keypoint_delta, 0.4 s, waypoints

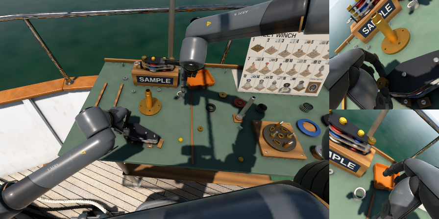R 92 446 482, 0 100 0, 26 0 97, 71, tips 17 -13 122, 29 105 124, 6 44 75, -13 40 67. L -173 550 314, -3 100 -1, -16 -2 -99, 7, tips 18 -31 107, 26 -65 108, 6 -44 74, -13 -41 66. Base. Head -10 54. Camera 610, 0 81 59, 100 0 0

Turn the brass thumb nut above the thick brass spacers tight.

R500500500t500500500i500500500m500500501r500500500 L497498505490500514514500484t502482491i499517492m500500496r500500496 B500500500
